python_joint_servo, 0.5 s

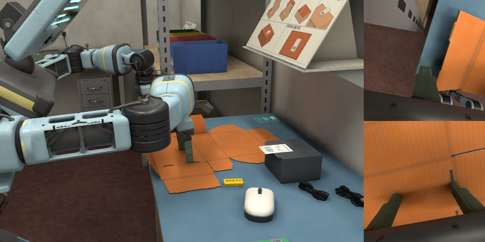R joints 127 9 -90 78 -94 89 -109, 580 -1 16, 10 0 -99, -4 -100 0, 89. L joints 137 59 -98 103 -88 89 -140, 539 344 44, 8 4 -100, -5 -100 -4, 0. Torso joints 270. Base. Camera 291 -999 474, 26 91 -32, 96 -28 -3
right.servo_j([2.218, 0.162, -1.563, 1.360, -1.643, 1.554, -1.899])
right.gripper.move(0.089)
left.servo_j([2.396, 1.036, -1.707, 1.792, -1.538, 1.560, -2.444])
left.gripper.move(0.000)
torso.move(0.270)
base.move(0.000, 0.000, 0.000)

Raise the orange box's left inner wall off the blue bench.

right.servo_j([2.206, 0.167, -1.567, 1.363, -1.648, 1.539, -1.896])
left.servo_j([2.393, 1.036, -1.707, 1.788, -1.542, 1.556, -2.449])
